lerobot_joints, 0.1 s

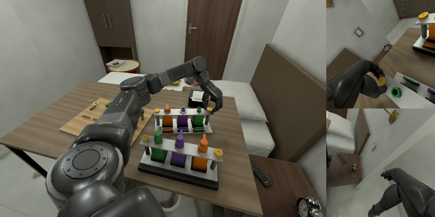R joints 14 119 15 122 107 -67 38, 365 -334 1191, 0 0 -100, 100 0 0, 96, tips 15 -12 123, 21 106 124, 4 106 125, -13 107 122, -28 104 102. L joints 81 54 -71 61 113 -79 -66, 551 371 968, 0 0 -100, -37 93 0, 22, tips 16 -28 125, 24 -64 126, 6 -65 125, -10 -41 58, -22 -41 52. Torso joints 295. Base. Head 54 37. Camera 62 71 1398, 44 64 -62, 81 -59 -3
{"right_j1.pos": 14.4, "right_j2.pos": 118.9, "right_j3.pos": 15.2, "right_j4.pos": 121.5, "right_j5.pos": 107.3, "right_j6.pos": -66.7, "right_j7.pos": 38.1, "right_grip.pos": 100, "right_thumb_x.pos": 15.0, "right_thumb_y.pos": -12.1, "right_thumb_z.pos": 123.1, "right_index_x.pos": 21.1, "right_index_y.pos": 105.7, "right_index_z.pos": 124.2, "right_middle_x.pos": 4.0, "right_middle_y.pos": 106.3, "right_middle_z.pos": 125.3, "right_ring_x.pos": -12.5, "right_ring_y.pos": 106.7, "right_ring_z.pos": 121.6, "right_little_x.pos": -28.1, "right_little_y.pos": 104.4, "right_little_z.pos": 102.2, "left_j1.pos": 80.9, "left_j2.pos": 54.4, "left_j3.pos": -71.1, "left_j4.pos": 60.7, "left_j5.pos": 112.8, "left_j6.pos": -79.0, "left_j7.pos": -65.6, "left_grip.pos": 23, "left_thumb_x.pos": 16.3, "left_thumb_y.pos": -28.1, "left_thumb_z.pos": 124.9, "left_index_x.pos": 24.1, "left_index_y.pos": -64.2, "left_index_z.pos": 125.7, "left_middle_x.pos": 5.7, "left_middle_y.pos": -65.3, "left_middle_z.pos": 125.4, "left_ring_x.pos": -9.6, "left_ring_y.pos": -41.3, "left_ring_z.pos": 58.5, "left_little_x.pos": -21.5, "left_little_y.pos": -41.1, "left_little_z.pos": 52.5, "t1.pos": 295.1, "forward.pos": 0.0, "left.pos": 0.0, "turn_left.pos": 0.0, "pan.pos": 54.0, "tilt.pos": 37.1}

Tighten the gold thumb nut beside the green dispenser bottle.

{"right_j1.pos": 14.5, "right_j2.pos": 118.9, "right_j3.pos": 15.2, "right_j4.pos": 121.5, "right_j5.pos": 107.4, "right_j6.pos": -66.7, "right_j7.pos": 38.1, "right_grip.pos": 100, "right_thumb_x.pos": 14.9, "right_thumb_y.pos": -12.0, "right_thumb_z.pos": 123.1, "right_index_x.pos": 21.1, "right_index_y.pos": 105.6, "right_index_z.pos": 124.3, "right_middle_x.pos": 3.9, "right_middle_y.pos": 106.3, "right_middle_z.pos": 125.3, "right_ring_x.pos": -12.6, "right_ring_y.pos": 106.7, "right_ring_z.pos": 121.6, "right_little_x.pos": -28.2, "right_little_y.pos": 104.3, "right_little_z.pos": 102.2, "left_j1.pos": 81.2, "left_j2.pos": 52.1, "left_j3.pos": -70.5, "left_j4.pos": 56.5, "left_j5.pos": 113.7, "left_j6.pos": -83.4, "left_j7.pos": -72.4, "left_grip.pos": 26, "left_thumb_x.pos": 15.3, "left_thumb_y.pos": -26.1, "left_thumb_z.pos": 124.9, "left_index_x.pos": 23.3, "left_index_y.pos": -65.4, "left_index_z.pos": 125.7, "left_middle_x.pos": 5.7, "left_middle_y.pos": -68.3, "left_middle_z.pos": 125.4, "left_ring_x.pos": -9.7, "left_ring_y.pos": -40.6, "left_ring_z.pos": 59.3, "left_little_x.pos": -21.4, "left_little_y.pos": -40.3, "left_little_z.pos": 53.3, "t1.pos": 295.1, "forward.pos": 0.0, "left.pos": 0.0, "turn_left.pos": 0.0, "pan.pos": 54.0, "tilt.pos": 37.1}
